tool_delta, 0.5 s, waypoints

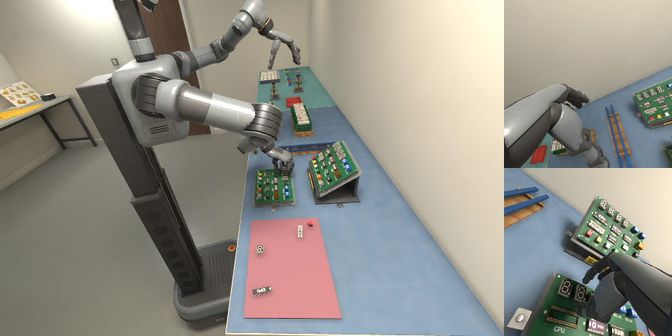R 72 610 858, 1 100 0, 96 -1 -27, 21, tips 17 20 123, 26 71 125, 6 44 68, -13 42 60. L 109 187 1021, 0 100 0, -98 0 -22, 96, tips 17 13 122, 29 -106 123, 6 -107 125, -18 -107 121. Base. Camera 1509, -7 56 83, 99 12 0

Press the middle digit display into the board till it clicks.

R496476498501499501498t500502500i499500500m500500506r500499506 L500500500 B500500500
